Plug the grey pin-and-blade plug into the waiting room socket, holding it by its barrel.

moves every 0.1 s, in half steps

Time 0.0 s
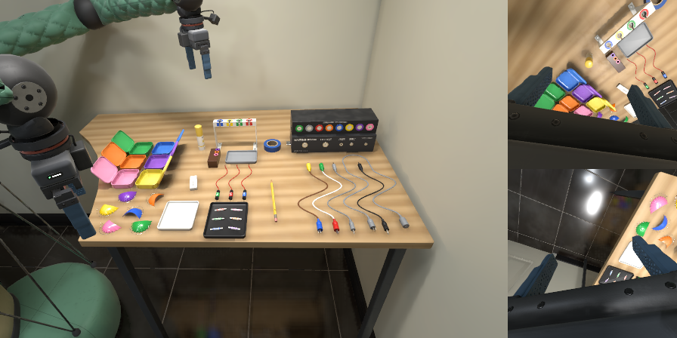C537 R424586339500600500445500583110e347488248 L453574482500600500555500417110e345535547

R496496500 L496496500
Re519520494 L496496502
Re524544480
R498498501e528560474
Re530564473 L497498499
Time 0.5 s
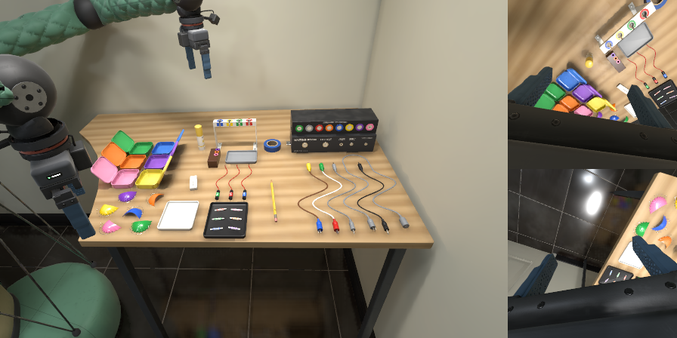C537 R424586339500600500445500583110e348494245 L453574482500600500555500417110e345535547

Re529564476
Re529564476
Re528566479
Re527562481
Re527564483
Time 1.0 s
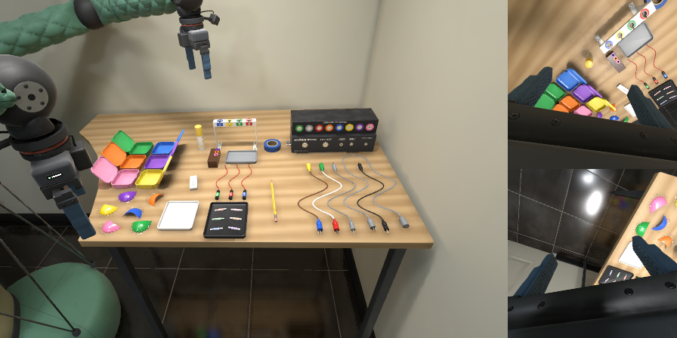C537 R424586340500600500445500583110e351508239 L453575482500600500555500417110e345535548

Re526558484
Re527558488
Re528558489
Re526558490
Re525554493
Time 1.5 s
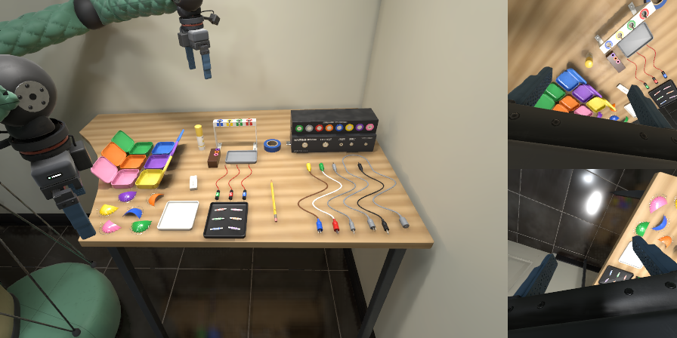C537 R424586339500600500445500583110e353521235 L453575482500600500555500417110e345535548

Re524550494
Re524548496
Re524550496
Re523546496
Re522540499
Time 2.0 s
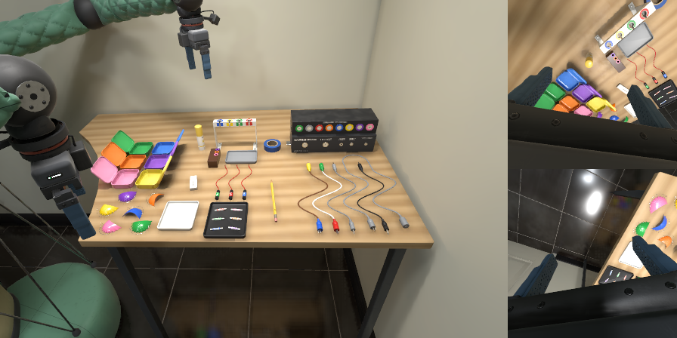C537 R424586339500600500445500583110e356532233 L453575482500600500555500417110e345535548

Re522540501
Re522542501
Re520538500
Re521538502
Re518534501
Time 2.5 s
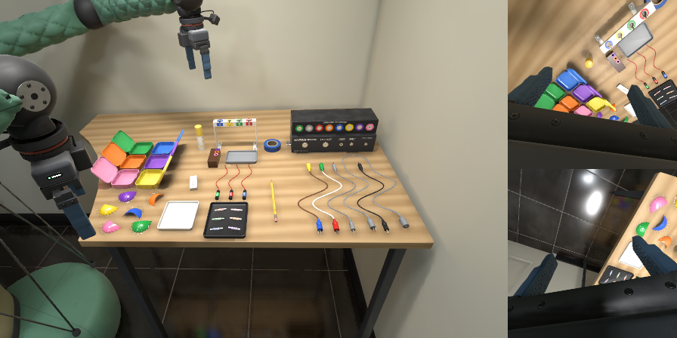C537 R424586339500600500445500583110e358541232 L453575482500600500555500417110e345535548

Re519532502
Re520530504
Re520532504
Re517528503
R497496499e518530505
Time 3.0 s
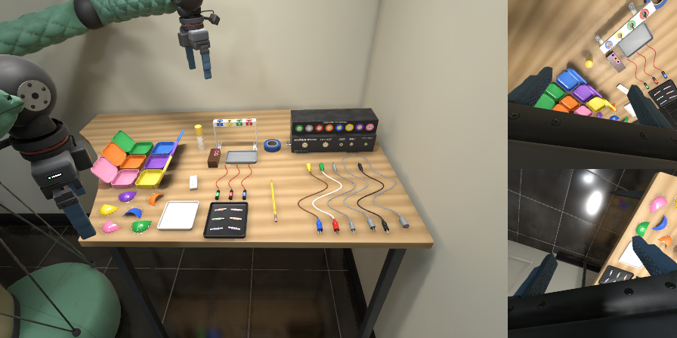C537 R424586339500600500445500583110e360549232 L453575482500600500555500417110e345535548

Re518530505
Re519526507
R513498505499496498500
R534500513497492499500
R565502521497488497500
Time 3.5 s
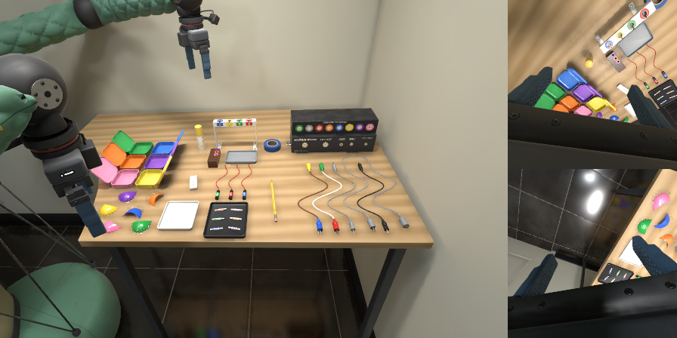C537 R427587340500600499443501582110e365554233 L453574482500600500555500417110e345535548

R588504528495482498500
R607506533494478496500
R614508534494476496500
R619508536494476496500
R619510536492476497500
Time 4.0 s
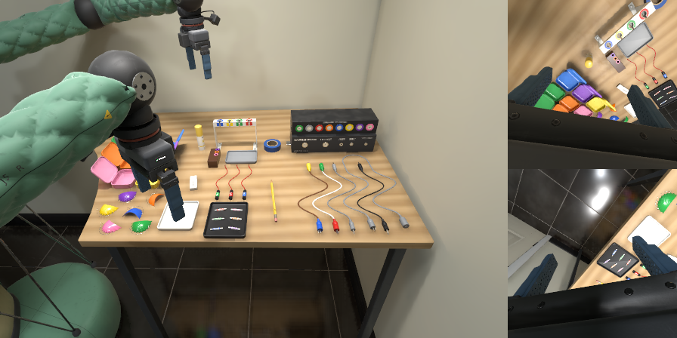C537 R458590349502600494427505568110e387555245 L453575482500600500555500417110e345534548

R620510538491476495500
R622512537491474495500
R617512535492476497500e582512575 Le512506488
R614514534492476497500e579508576
R616510533491476495500e576506580
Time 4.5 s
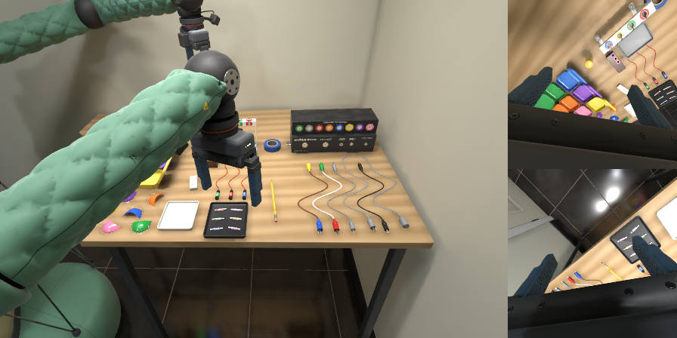C537 R489594357505599488414510551110e408559262 L453575482500600500555500417110e345534548

R619516536492476497500
R622518537492476497500
R620520538492476497500
R619520536492476497500
R619522534490476498500e566506606
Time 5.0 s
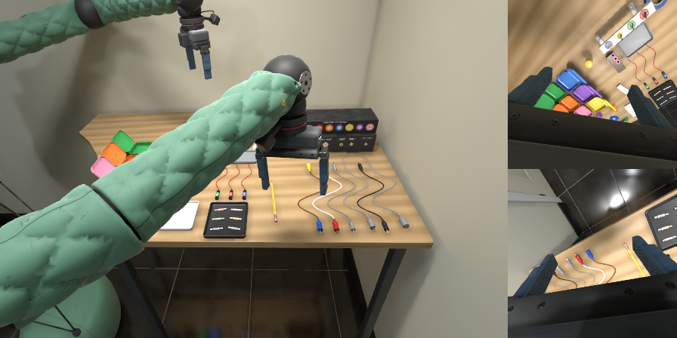C537 R520600366508598483406513531110e425561283 L453575482500600500555500417110e345534548

R619524534490476498500
R619524536490476498500
R618528537490476498500
R619530536490476498500
R611528531491478500500e546504644
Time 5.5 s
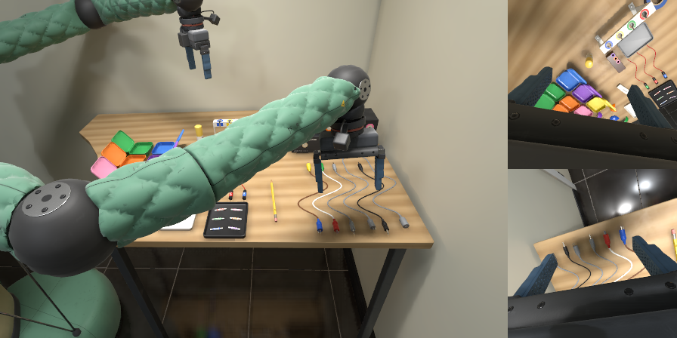C537 R549607374511597478402514511110e439563311 L453575482500600500555500417110e345534548

R596524527493480499500e540502642
R573518522495484498500e529510627
R550512514495488498500e517516606
R527506507
R510500502
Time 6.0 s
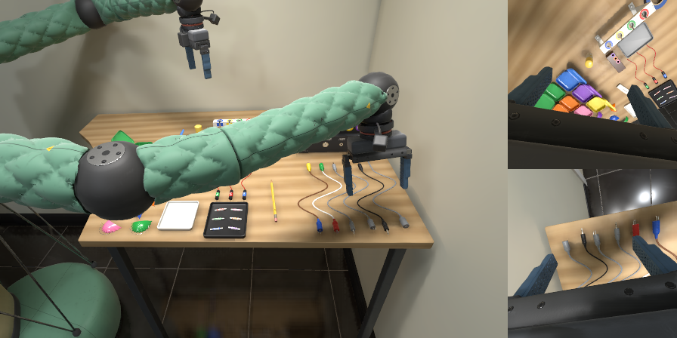C537 R567613379513596475401513498110e445563334 L453574482500600500555500417110e345534548

hold
L497496499
hold
hold
R500530500490500502460
R503566501480500505460
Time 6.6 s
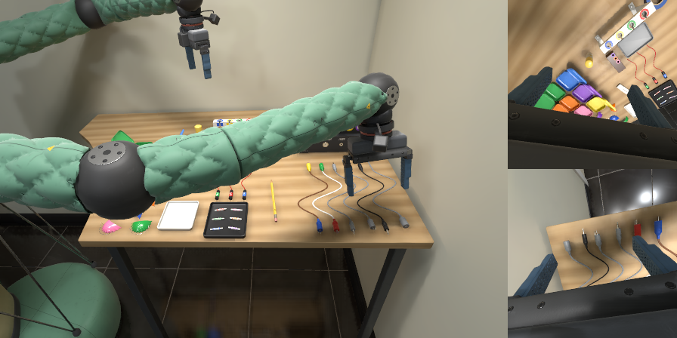C537 R567615379513595473401513498104e446564336 L453574482500600500555500417110e345534548

R502588505476500506460 L499498503
R501580502480502505460
R497562499486502502460 L496496500
R495538498491500500469
R495514498
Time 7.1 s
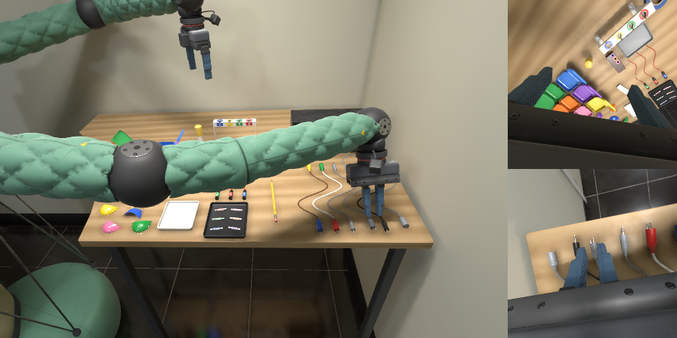C537 R569634379509590458400509497014e447571349 L453575482500600500555500417110e345534548

hold
L498498501
L498498501
R498496501
R512500501500502496500
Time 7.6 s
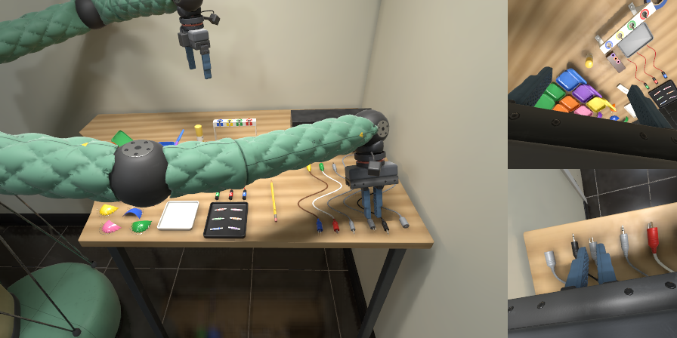C537 R569635379509590458400509497014e447572351 L453575482500600500555500417110e345534548

R525504502500502489500
R519510502500502491500
R504514500 L496498502
R494512501
R490508498
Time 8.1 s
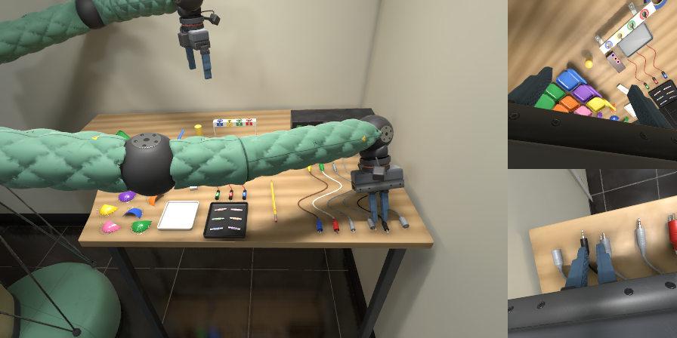C537 R574638380513590458401513498014e447574359 L453575482500600500555500417110e345534548

R488506497 L497496499
R483506497
R479506497
R479508497 L498498501
R479510498501500502500
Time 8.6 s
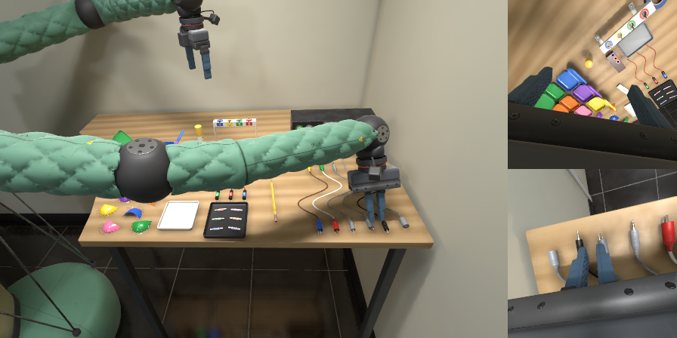C537 R572638380513590458401514498013e447574354 L453575482500600500555500417110e345534547

R479510498500500504500
R479510498500500509500
R479510498499500513500
R478508499500500515500
R477508497500498515500
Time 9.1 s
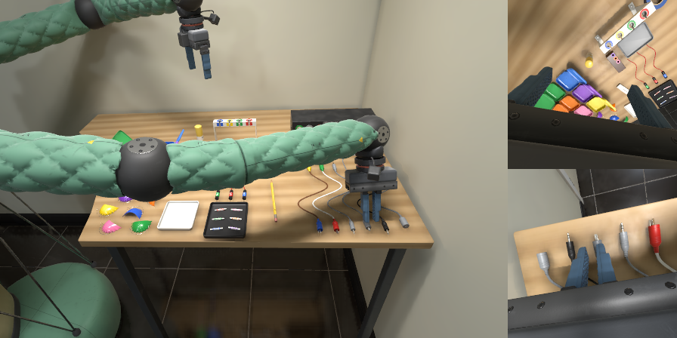C537 R568639380506590458400506498013e447574356 L453574482500600500555500417110e345534547

R477508497499500513500
R476510496499500513500
R477510497499500512500
R479508497
R483508497
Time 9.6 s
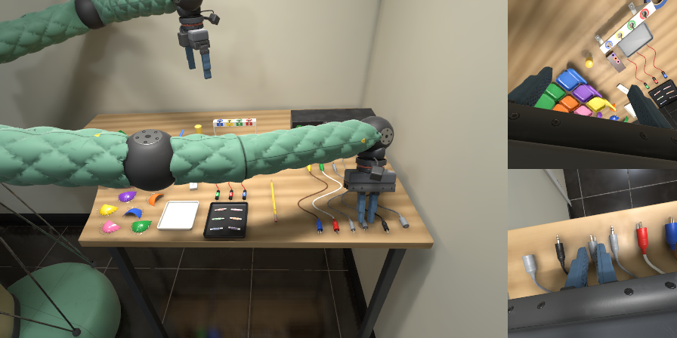C537 R565640380496590457400494498014e447575362 L453574482500600500555500417110e345534547

R489508494
R489504500
R487500501
R487500499500500500497
R488502499500500500509
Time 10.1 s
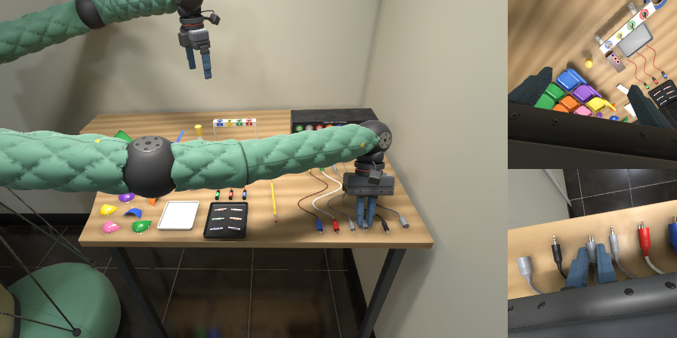C537 R565642379496590457400495498014e447576360 L453574482500600500555500417110e345534548

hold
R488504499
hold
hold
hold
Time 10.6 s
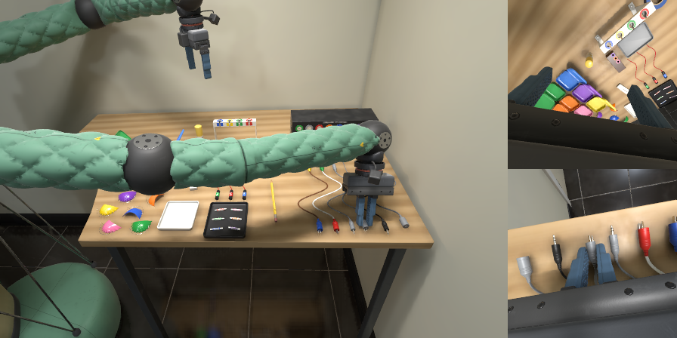C537 R565642379496590457400495498014e447576362 L453574482500600500555500417110e345534548

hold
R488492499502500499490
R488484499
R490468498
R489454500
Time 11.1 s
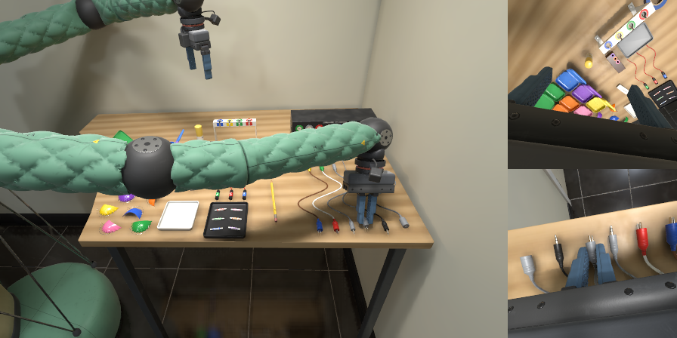C537 R565640379496591458400495498013e447575359 L453575482500600500555500417110e345534548

R488460499500500500500
hold
hold
hold
hold
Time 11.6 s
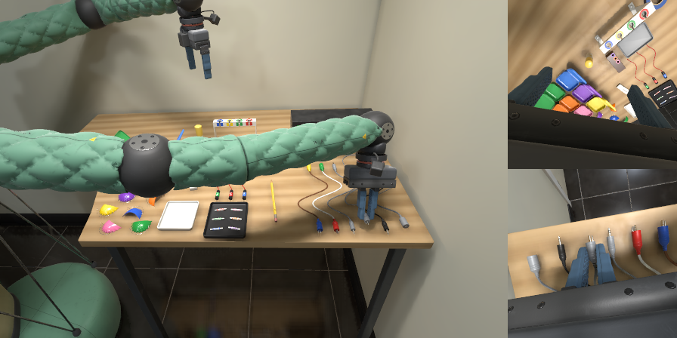C537 R564636379496591458400495498013e447573357 L453575482500600500555500417110e345534548

R491494500
hold
hold
hold
hold
R490486507502508495500
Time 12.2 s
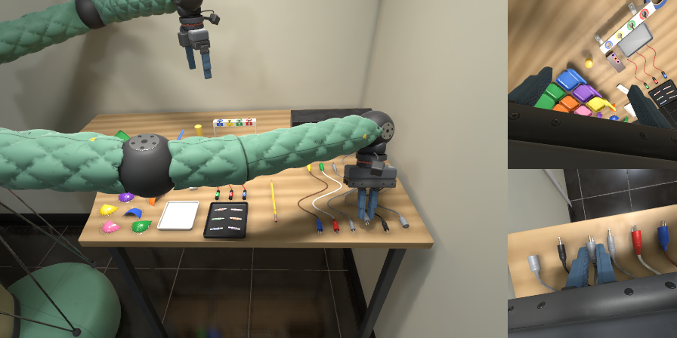C537 R564636379496591458400495498013e447573357 L453574482500600500555500417110e345534548

R486476517506520489500
R483468525511530480500
R482466532513540476500
R482466537514546474500
R480468544516550473500
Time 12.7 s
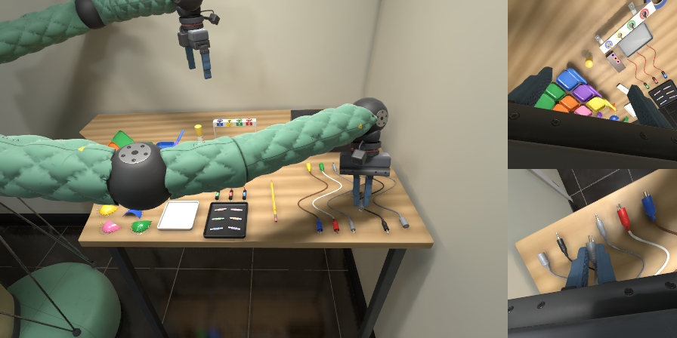C537 R562629386501594466404511526013e447572347 L453574482500600500555500417110e345534548

R480474544519552474500e499504498
R481478541520552476500
R480478542521552478500
R480482542523554478500
R478484543524554480500
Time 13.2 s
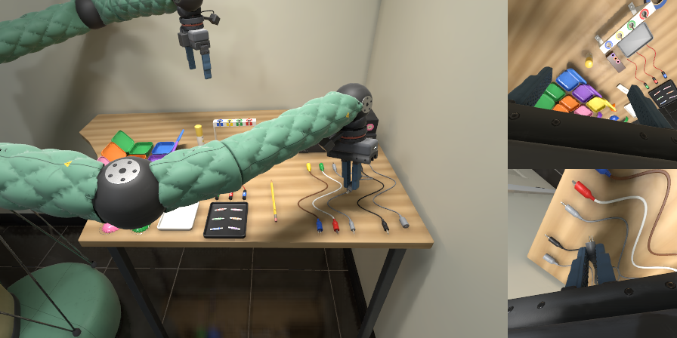C537 R558624397510597480431521569013e445574338 L453575482500600500555500417110e345534548

R480488542523554483500
R480490542523554483500
R480490544526554484500e501520506
R480492544526554486500e497520503
R480494542527554488500e498522505
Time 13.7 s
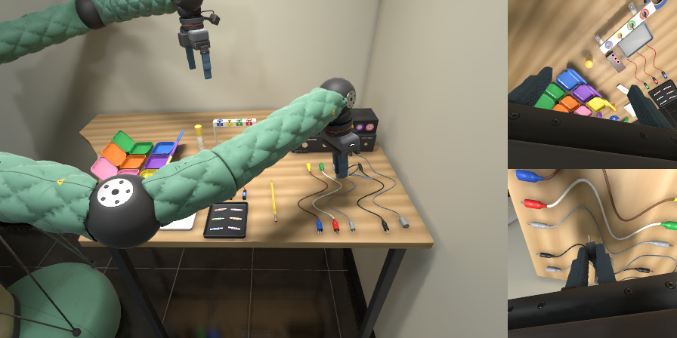C537 R554623408518598494474511596013e444578332 L453575482500600500555500417110e345534548

R480496542528554489500
R480498542529554491500
R480498544530552493500
R480500544531552495500
R480500544531552497500
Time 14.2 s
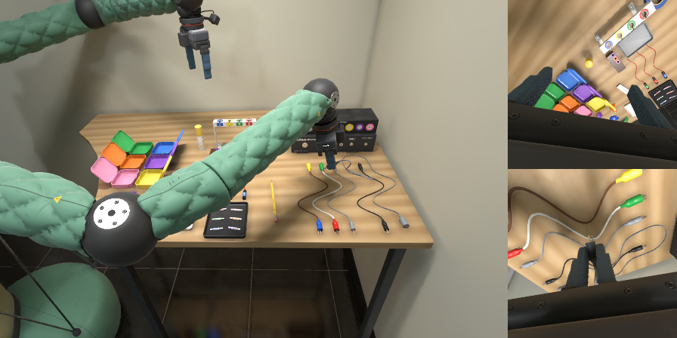C537 R550623418525597507516489598013e442584329 L453575482500600500555500417110e345534548

R479502545532554499500
R480504542532552499500e495530509
R480506542533552500500
R480506542536552501500
R480508544537550503500
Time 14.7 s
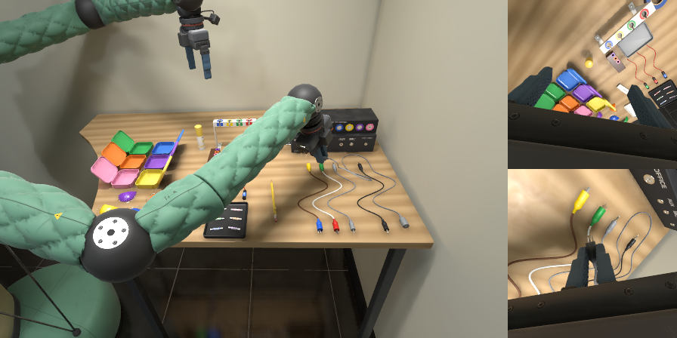C537 R545625430533592522561461569013e440592327 L453574482500600500555500417110e345534548

R481512541535548504500
R482514543536548506500
R480516544538548507500e491540515
R480518542537544509500
R482518537535540510500
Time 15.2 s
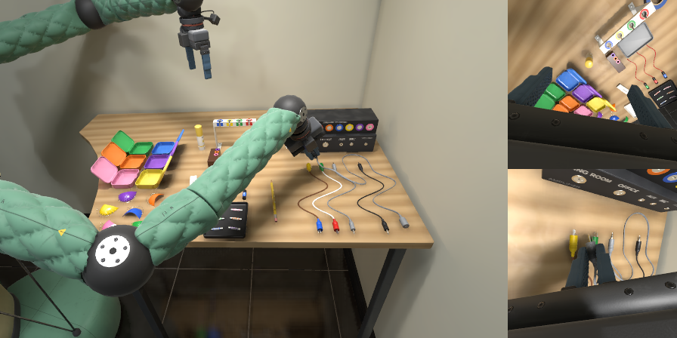C537 R541630441541584535584450522013e437601326 L453575482500600500555500417110e345534548

R485518531530534508500
R490514522522524505500
R491508515515516504500
R493500510507508501500
R495498504
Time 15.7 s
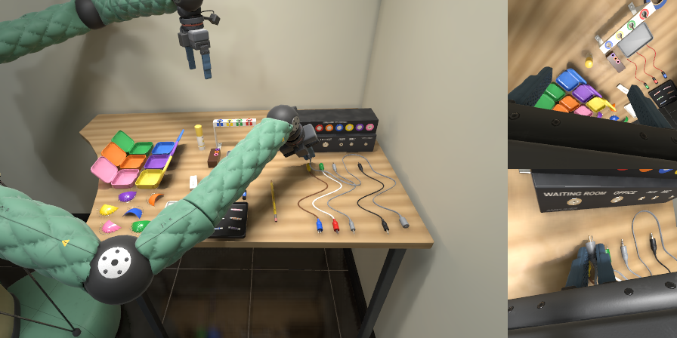C537 R539634447544580541588453496013e435608327 L453575482500600500555500417110e345534548

hold
hold
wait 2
R494492501
hold
hold
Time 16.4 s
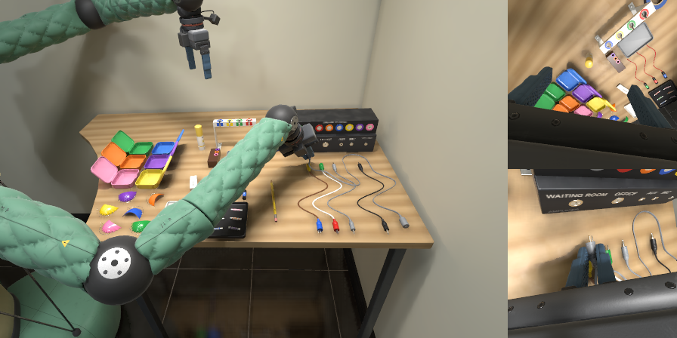C537 R538633447544580541588453496013e435608327 L453575482500600500555500417110e345534548

hold
R493498514
R491500528500502500500
R491502537
R493500534
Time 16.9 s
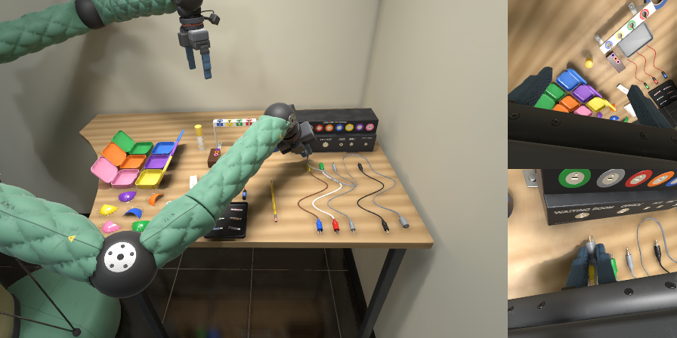C537 R538634451544580541588453496013e435609330 L453575482500600500555500417110e345534548

R495498528502500499500
R496496520
R499494507
hold
hold
hold
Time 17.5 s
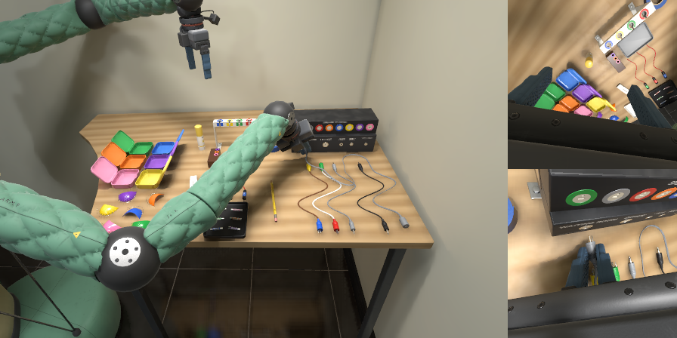C537 R537634456544579542588453495013e435609334 L453574482500600500555500417110e345534548

R497496508500500500506
R496496515
R496496515
R496494511
R498494510
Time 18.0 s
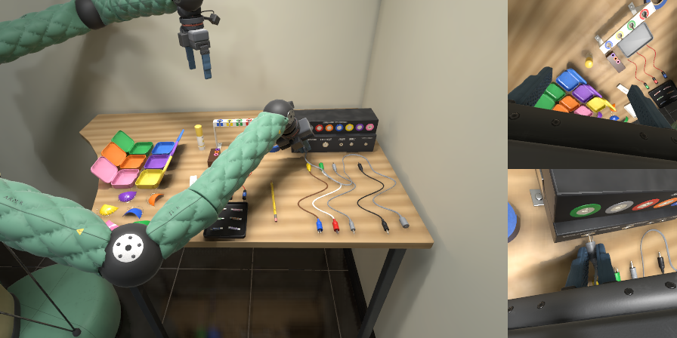C537 R537634458544579542588453495013e436610336 L453575482500600500555500417110e345534548

R498496510e505498526
R497496508
R497496508500500500500
hold
hold
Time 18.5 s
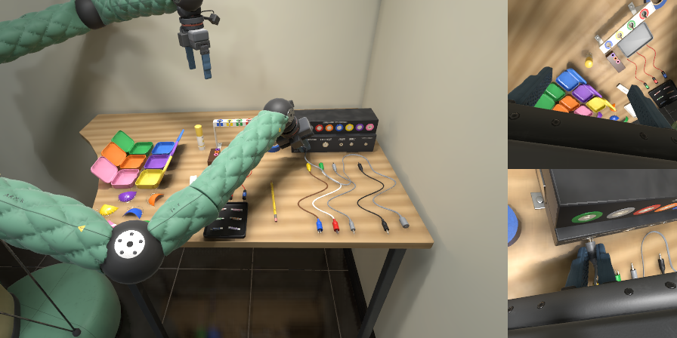C537 R537635459544580541588453495013e436609337 L453575482500600500555500417110e345534548

hold
R497496508503500501490
R497496512505500506500
R498496516
R498496516503498503500
R497496517503498501500
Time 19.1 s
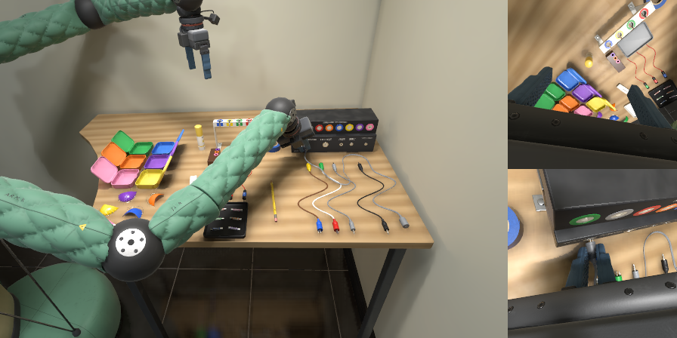C537 R537635460541581542590457495013e437609339 L453574482500600500555500417110e345534548

R497496517
R496496520 L498498501
hold
R496496524 L496496502
hold
